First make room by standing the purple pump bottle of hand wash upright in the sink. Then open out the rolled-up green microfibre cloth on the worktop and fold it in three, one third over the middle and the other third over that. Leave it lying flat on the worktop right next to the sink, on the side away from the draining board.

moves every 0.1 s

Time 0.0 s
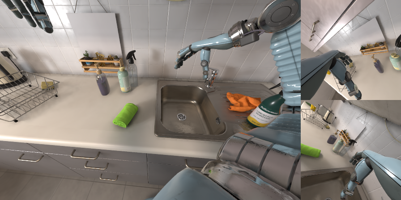C540 R541543353500600500435500576108t516523626i525655627m507655627r489656622l472656603e606552295 L429503335500600500565500424108t516477626i525345627m506345627r489344622l472344603e415487248

hold
Re497504504
Re491511512
Re486517518
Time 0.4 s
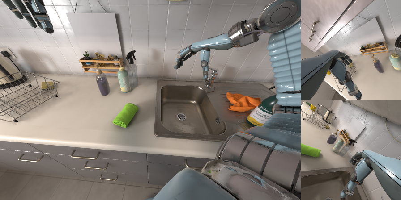C540 R541543353500600500435500576108t516523626i525655627m507655627r489656622l472656603e605555297 L429503335500600500565500424108t516477626i525345627m506345627r489344622l472344603e415487248

Re484517520
R500499499e483515520
Re482514520
Re481512519 L500499499
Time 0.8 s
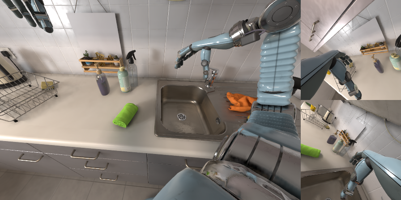C540 R541543353500600500435500576108t516523626i525655627m507655627r489656622l472656603e597562306 L429503335500600500565500424108t516477626i525345627m506345627r489344622l472344603e415487248

Re483510516
hold
hold
hold
R500500500 L500500499
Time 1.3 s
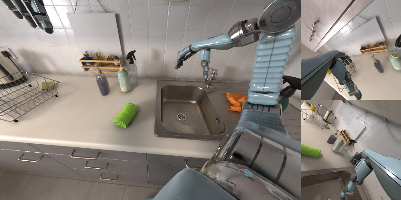C540 R541543353500600500435500576108t516523626i525655627m507655627r489656622l472656603e593564310 L429503335500600500565500424108t516477626i525345627m506345627r489344622l472344603e415487248

R499501500
Re499501497 Le498497499
Re499499494 L500501500e497493498
R500500499e500498492 Le497491497
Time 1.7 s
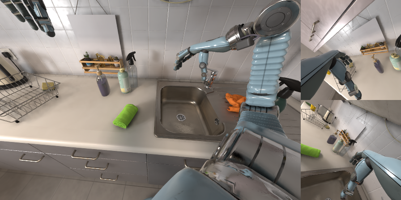C540 R540546354500600500435500576108t516523626i525655627m507655627r489656622l472656603e592567310 L429506336500600500565500424108t516477626i525345627m506345627r489344622l472344603e414489248

Re500499491 Le496491498
Re499498490 Le496490498
Re499497489 Le496489497
R500500499e499497489 L500500499e497490497
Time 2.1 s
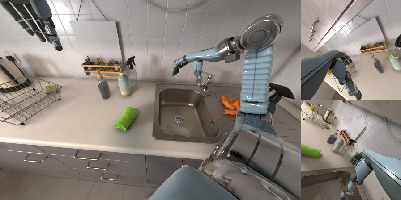C540 R539554355500600500435500576108t516523626i525655627m507655627r489656622l472656603e590574307 L427515338500600500565500424108t516477626i525345627m506345627r489344622l472344603e411492249

Re499497490 L500499499e497491498
R500499499e499497492 Le498492499
Re499498494 L500499499e499494499
Le499496499
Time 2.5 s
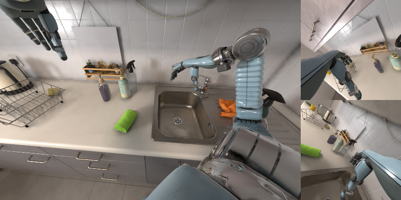C540 R538560356500600500435500576108t516523626i525655627m507655627r489656622l472656603e589579305 L426520339500600500565500424108t516477626i525345627m506345627r489344622l472344603e409494249

hold
hold
R491498503t500502500i500498500m500498500r500498500l500499501e505493501 L493505497500501500500t500498500i500502500m500502500r500502500l500501501
R480497507t500508502i500488500m500488500r500488500l500492503e510484502 L485512494501503500500t500492502i500512500m500512500r500512500l500508503
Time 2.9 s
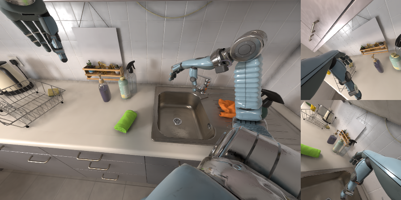C540 R536561357500600500435500576108t516523626i525655627m507655627r489655622l472656603e589578304 L425522339500600500565500424108t516477626i525345627m506345627r489345622l472344603e407495248

R467497510t500510502i500488500l500491503e512474506 L474521491501505500500t500490502i500512500l500509503
R457497513500499500500t500511500i500488500m500488500r500488500l500489501e505472515 L467527488501506500500t500489500i500512500m500512500r500512500l500511501
R451497516t500511500i500488500m500488500r500488500l500489499 L463532486501507500500t500489499i500512500m500512500r500512500l500511499
R449496517501499501500t500510499i500488500m500488500r500488500l500489500 L462533486501507501500t500490499i500512500m500512500r500512500l500511499
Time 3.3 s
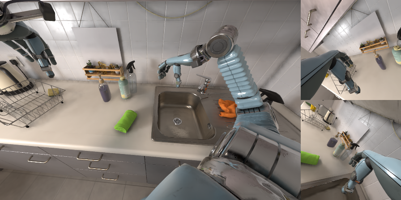C540 R519560363501600499434501575087t516535629i525639627m506639627r489640622l472641607e591566311 L412534334499600502557502418087t516465629i525361627m506361627r489360622l472359607e395504237

R449496516t500508499i500495500m500495500r500495500l500496500e478480531 L462533485501507501500t500492499i500512500m500512500r500512500l500511500
R449496516t500507499i500496500m500496500r500496500l500496500e474481531 L462533485501507500500t500493499i500512500m500512500r500512500l500512500
R448496517501499501500t500504500e473478530 L462533486501507500500t500490500i500512500m500512500r500512500l500512500
R448496517t500504500e471480528 L462534486501507500500t500488500i500512500m500512500r500512500l500512500
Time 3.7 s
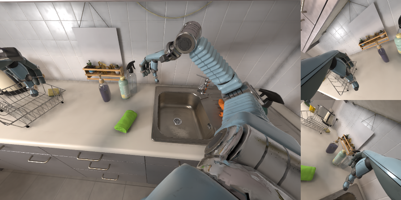C540 R496559371501600499433501575071t516543628i525631627m506632627r489632622l473634606e580555325 L395549328498600503548504412062t516455628i525377627m506376627r489376622l472374606e386515222

R449496517t500504500e464487527 L461534485501507500500t500488500i500512500m500512500r500512500l500511500
R449496517t500501500i500498500m500499500e457494526 L461533485502507500500t500488499i500505500m500505500r500505500l500505500
R448496517501499502500i500499500 L462533486502507501500t500488499i500504500m500505500r500504500l500504500
R448496517t500501500 L462533486501507501500t500496500i500501500m500501500r500502500
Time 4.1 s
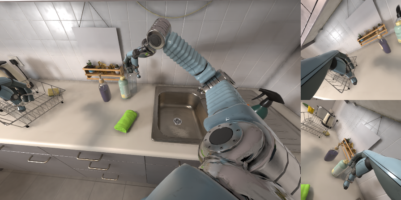C540 R474557378501600499433501574067t516546628i525629627m506630627r489631622l473633606e562551337 L378564322498600506537506407037t516440627i525387627m506386627r489386622l472384606e383524209

R449496517501499501500i500501500 L462533486501507500500t500498500i500505500m500504500
R449496517 L462533485502507500500t500496499i500501500m500501500e499511483
R448497516501499501500 L464532486502507501500t500495500i500502500e499511490
R448498516 L467529487501506501500t500497499i500499500
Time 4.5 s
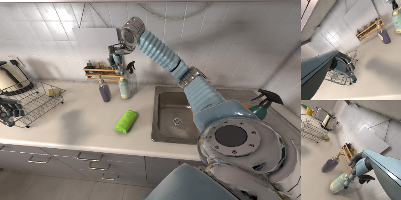C540 R451556386500600499432501573066t516547628i525630627m506630627r489631622l473633606e539550343 L361579316498600508526508404029t516435627i525390627m506389627r489388622l472385606e382531202

R448502517 L475524490500504501500t500498500
R449502517 L483513494501503501500
R452505515 L492506497
R456507514
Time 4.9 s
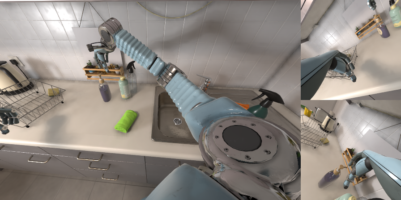C540 R429558393501600499432501573066t516547628i525630627m506630627r489631622l473633606e517547342 L353586313498600509522509403028t516433627i525389627m506389627r489388622l472385606e382535201

R466507511
R477505507
R489502503
hold
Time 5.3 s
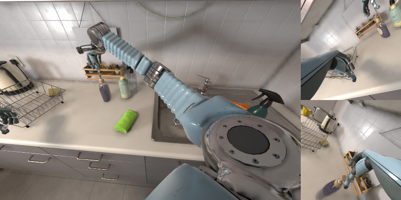C540 R419560397500600499432501573066t516547628i525630627m506630627r489631622l473633606e507544340 L353586313498600509522509403027t516433627i525389627m506389627r489388622l472385606e382535201

hold
hold
R500509499500499500500
R500518498
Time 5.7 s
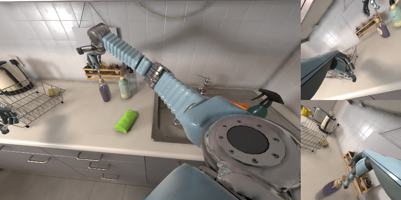C540 R418562397500600500431500573066t516547628i525630627m506630627r489631622l473633606e507546340 L353586313498600509522509403027t516433627i525389627m506389627r489388622l472385606e382535201

R500525498
R500527498t500505500i500495500m500495500r500495500l500495500
R500526498
R500523499t500505500i500495500m500495500r500495500
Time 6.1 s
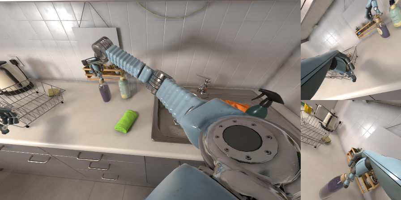C540 R418573396500600500431500572059t516551628i525627627m506627627r489628622l473629606e509553339 L353586313498600509522509403027t516433627i525389627m506389627r489388622l472385606e382535201

R500519499t500501500i500499500m500499500l500498500
R500515499t500504500i500497500m500498500l500499500
R500509500t500501500i500499500m500499500
Rt500503500i500497500m500498500
